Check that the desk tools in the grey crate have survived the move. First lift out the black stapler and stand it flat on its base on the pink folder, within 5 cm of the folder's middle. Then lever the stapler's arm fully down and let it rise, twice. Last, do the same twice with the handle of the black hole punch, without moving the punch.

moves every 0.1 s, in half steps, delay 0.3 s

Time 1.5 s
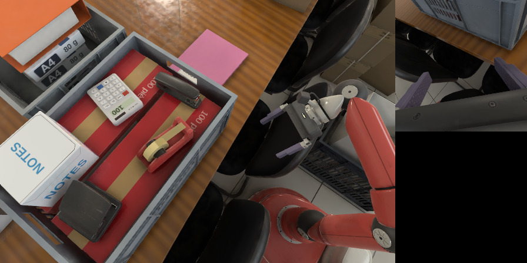C570 R555664305427562470477519595110e619647241

R500478500e501468497
hold
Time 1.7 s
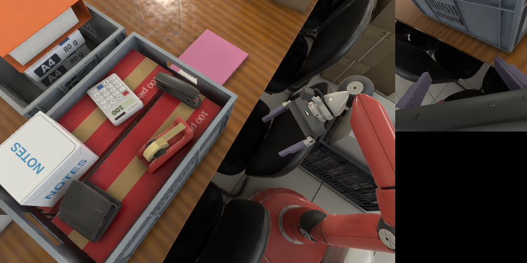C570 R555659305427562470477519595110e619642240

hold
hold
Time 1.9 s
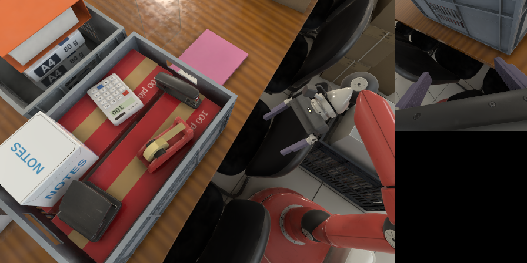C570 R555656305427562470477519595110e619638240

R502498499
hold
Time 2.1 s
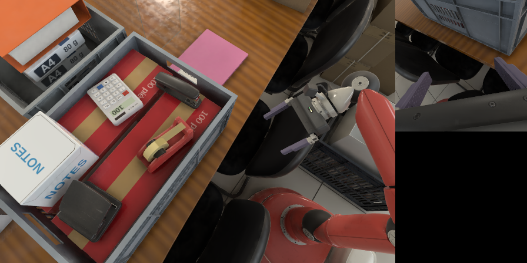C570 R555656305427562470477519595110e619636240

R496494502500502500460
R487484509501506502460
R469466519503514501460
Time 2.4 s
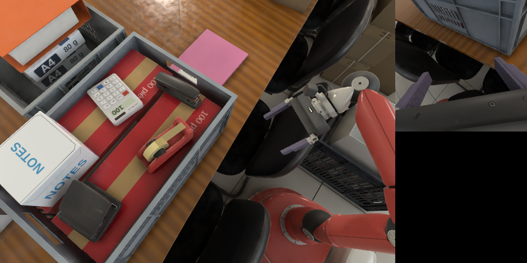C570 R555656305427562470477519595110e619636240

R452448528504520500470
R435436535507526501500
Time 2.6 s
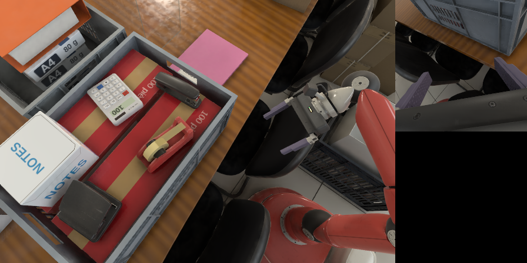C570 R554654306426561471479519596096e619636241

R424432541508532502500
R418434542508534502500
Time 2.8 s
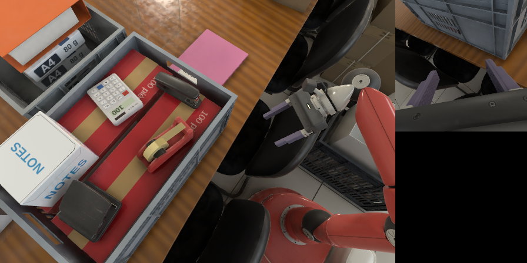C570 R549649309425562477485517597067e618636242

R415438544509536500500
R411444542509538500500
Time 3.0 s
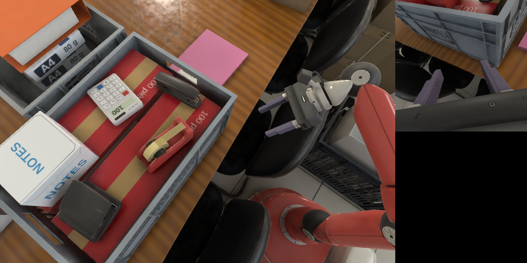C570 R541643313423562487496515599066e616636244

R408450541509538500500
R407460539509538500500
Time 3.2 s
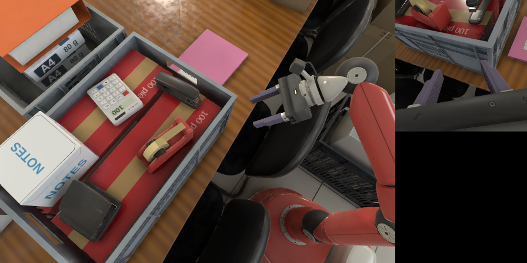C570 R532636317422563499508512599066e612636247

R407472539511538499500
R412484534511538499500
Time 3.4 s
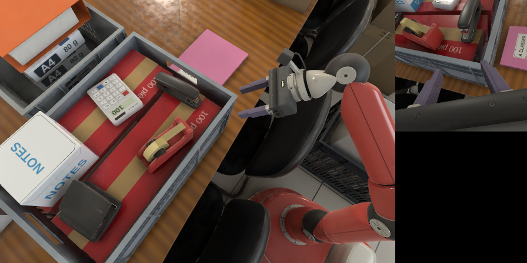C570 R525632320423563508518510598066e611636249

R416496530508536498500
R431504524506530499500
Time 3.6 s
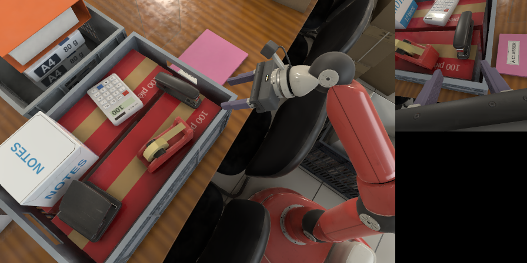C570 R515629325425563520530507595066e606637253

R452508517506520499500
R476504511504512500500
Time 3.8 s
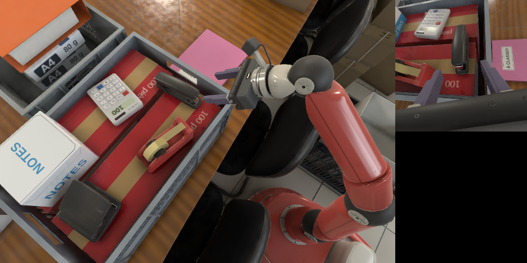C570 R506628328429563531543503590066e600639257

hold
R501498502500502500500
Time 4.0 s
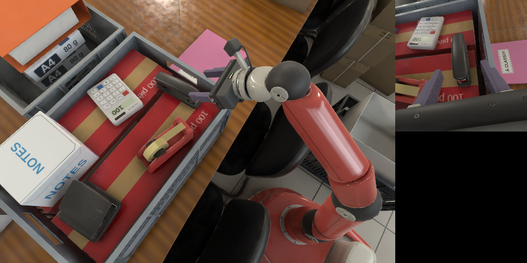C570 R498629331434563540552501585066e592641260

hold
hold
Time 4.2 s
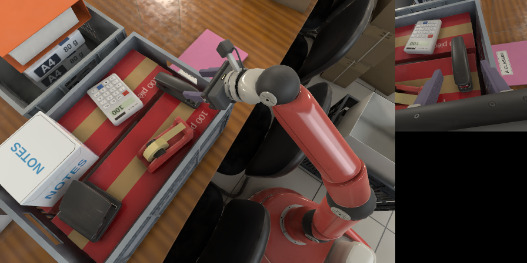C570 R497629331435563542554500584066e591641260

hold
hold
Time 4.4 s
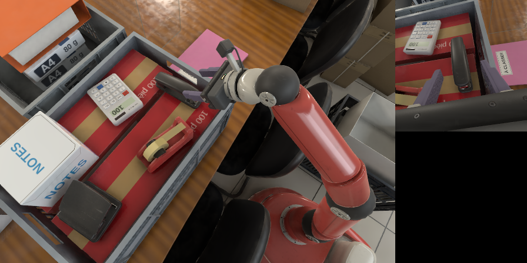C570 R497629331435563542555500584066e591641260

hold
R505498502
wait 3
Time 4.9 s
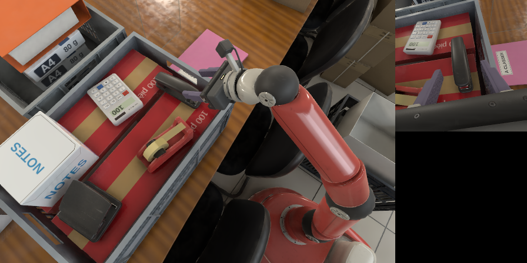C570 R497629331435563542555500584066e591641260

R493510504
R481522508
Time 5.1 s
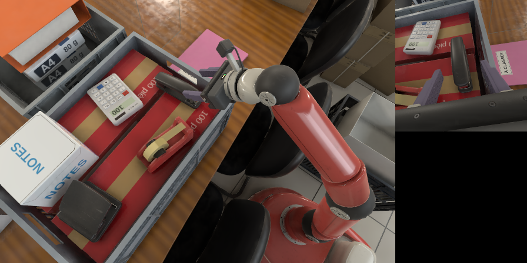C570 R497629331435563542555500584066e591641260

R469538514e481504499
R462546518e477506499
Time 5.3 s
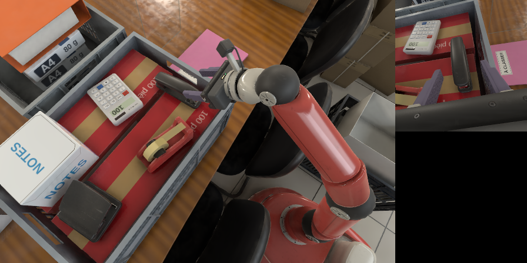C570 R497629331435563542555500584066e591641260

R462544518e477508503
R468538520e481510511
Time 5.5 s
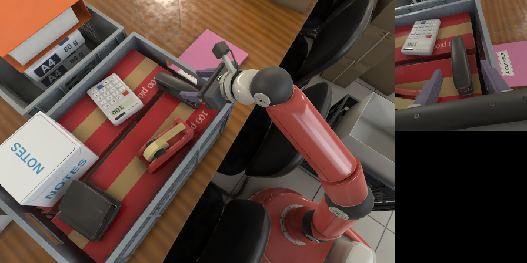C570 R493634333435563542554500584066e589642260

R476530518e483510511
R483522514
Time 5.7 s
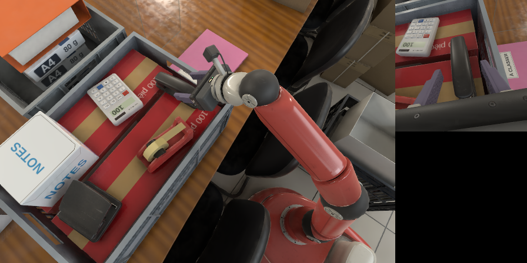C570 R490637334435563542554500584066e588642260

R490512507
hold
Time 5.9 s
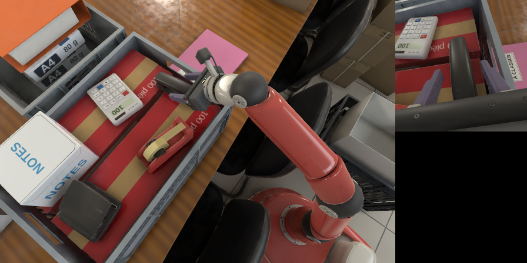C570 R486642337435563542555500584066e585643262

hold
hold
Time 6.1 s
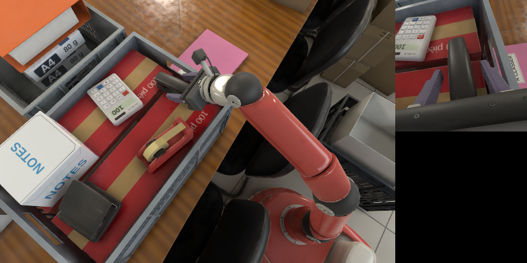C570 R484644338435563542555500584066e584644262

hold
R503498501501500502460
R503498501501500502460
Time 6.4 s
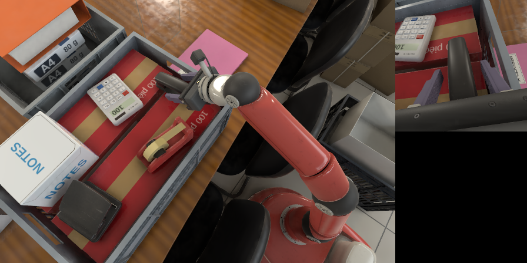C570 R484644338435563542554500584066e584644262

R502496499500500500460
R502498499500500500460
R503498501500500500464
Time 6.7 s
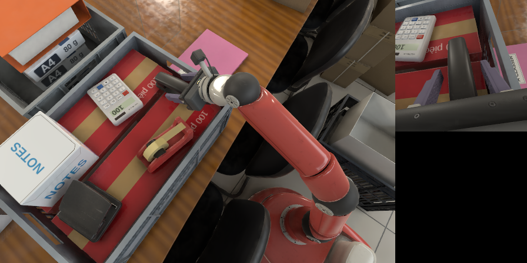C570 R484644338435563542555500584065e584644262

hold
hold
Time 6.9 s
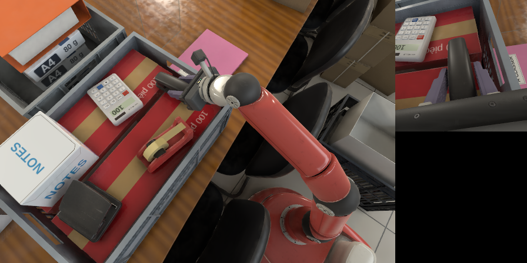C570 R484644338435563543554500584036e584644262

hold
R512486500500502500500
